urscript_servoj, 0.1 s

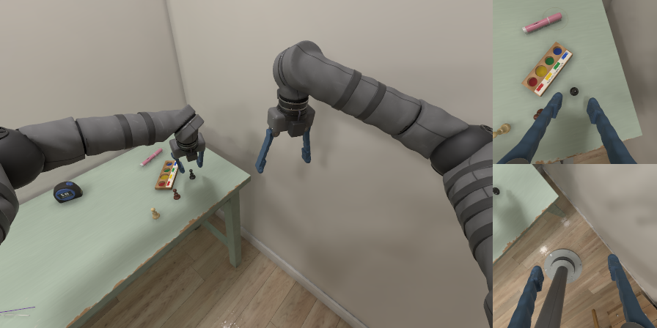R joints 82 34 -70 99 137 -136 103, 532 -153 230, 0 0 -100, 19 -98 0, 124. L joints 90 21 -105 76 -133 83 -122, 695 136 92, 36 13 -92, 36 -93 1, 49. Camera 102 -8 632, 73 -7 -68, -10 -100 0
servoj([1.4384, 0.5962, -1.2140, 1.7214, 2.3918, -2.3720, 1.7953]) # right
rq_move(0) # right
servoj([1.5682, 0.3714, -1.8385, 1.3259, -2.3269, 1.4526, -2.1263]) # left
rq_move(154) # left

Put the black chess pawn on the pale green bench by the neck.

servoj([1.6400, 0.3910, -1.8388, 1.4030, -2.3033, 1.5197, -2.1251]) # left
